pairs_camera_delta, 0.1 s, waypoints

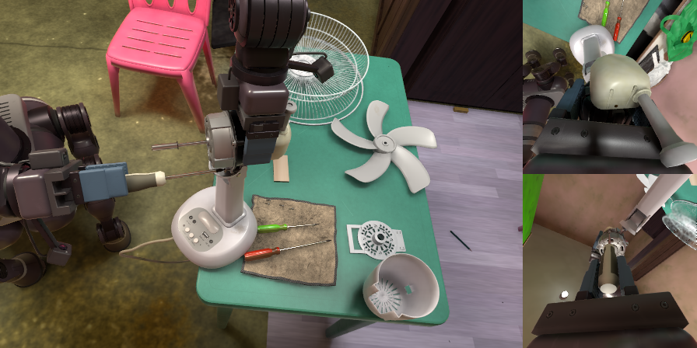R -193 7 454, 96 -13 24, -26 -19 95, 25. L -17 -55 490, -14 70 70, 27 71 -65, 74. Camera 1447, 10 -51 -86

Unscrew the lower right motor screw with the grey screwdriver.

R: position x=-3 y=+1 z=-2 rotation rx=+6.1 ry=-1.0 rz=+1.2 grip=-25 | L: position x=-1 y=+0 z=-2 rotation rx=-0.5 ry=-1.2 rz=+1.6 grip=-9
